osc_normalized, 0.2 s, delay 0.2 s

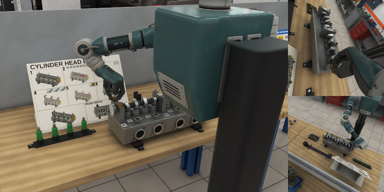R 505 54 174, 1 1 -100, -60 -80 -1, 8, tips 14 35 124, 24 61 125, 6 56 125, -10 42 56, -22 41 51. Base. Camera -425 442 640, 79 -45 -42, -48 -88 3

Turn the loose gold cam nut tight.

[0.012, -0.010, -0.002, 0.001, -0.003, -0.633, 1.00, 0.000, 0.000, 0.000, 0.000, 0.000, 0.000, 0.000, 0.000, 0.000, 0.000, 0.000, 0.000, 0.000, 0.000, 0.000, 0.000, 0.000, 0.000]
